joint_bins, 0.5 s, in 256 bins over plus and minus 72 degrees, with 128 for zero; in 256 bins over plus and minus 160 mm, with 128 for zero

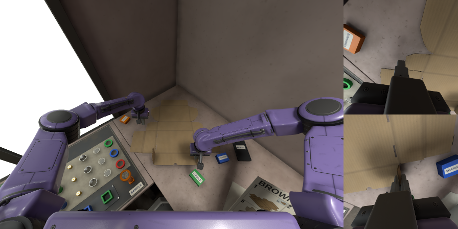R joints 100 34 46 119 -87 -62 103, 375 -137 48, 3 -1 -100, 0 -100 1, 7. L joints 82 25 68 62 -62 -75 55, 601 187 43, 0 -1 -100, -4 -100 0, 0. Torso joints 785. Base. Head 0 52. Camera 124 0 734, 62 0 -79, 0 -100 0

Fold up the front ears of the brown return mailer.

103 100 139 46 231 53 90 4 128 128 128 128 128 128 128 0 129 128 128 128 128 128
